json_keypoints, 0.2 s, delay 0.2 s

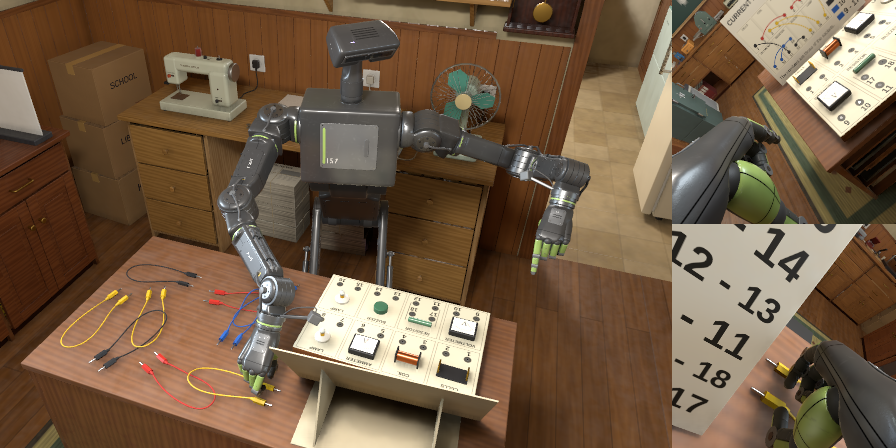R 697 -145 796, 0 -1 -100, 95 -30 0, 11, tips 17 28 106, 18 66 107, 6 43 74, -10 40 66, -22 39 59. L 381 503 968, 0 -1 -100, -92 39 0, 72, tips 15 12 123, 15 -106 124, 6 -44 74, -10 -40 66, -22 -39 60. Base. Camera 1494 65 1827, -81 -6 -58, -8 100 1
{"right": {"points": [697.1, -144.7, 915.8, 681.8, -140.5, 795.8, 711.8, -150.0, 795.8], "thumb": [17.3, 28.0, 106.1], "index": [17.7, 65.5, 107.2], "middle": [6.1, 43.3, 74.2], "ring": [-9.9, 40.3, 66.3], "little": [-21.6, 38.6, 59.5]}, "left": {"points": [382.0, 503.9, 1088.5, 339.1, 521.1, 968.6, 423.8, 485.2, 968.4], "thumb": [15.1, 12.3, 123.0], "index": [15.3, -105.6, 123.7], "middle": [6.3, -43.9, 74.4], "ring": [-10.1, -39.9, 66.4], "little": [-21.5, -38.6, 60.1]}, "base": [0.0, 0.0, 0.000]}

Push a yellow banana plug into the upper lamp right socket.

{"right": {"points": [697.8, -142.2, 894.7, 685.7, -139.7, 774.8, 708.0, -146.8, 774.6], "thumb": [17.3, 32.5, 106.6], "index": [18.2, 58.7, 107.9], "middle": [6.0, 43.5, 74.0], "ring": [-10.3, 40.4, 66.5], "little": [-21.3, 38.5, 59.1]}, "left": {"points": [382.1, 504.0, 1088.3, 339.2, 521.3, 968.4, 423.9, 485.5, 968.2], "thumb": [15.0, 12.0, 123.1], "index": [15.4, -105.7, 124.1], "middle": [6.4, -43.4, 75.1], "ring": [-10.1, -40.2, 66.1], "little": [-21.3, -38.6, 60.1]}, "base": [0.0, 0.1, 0.000]}
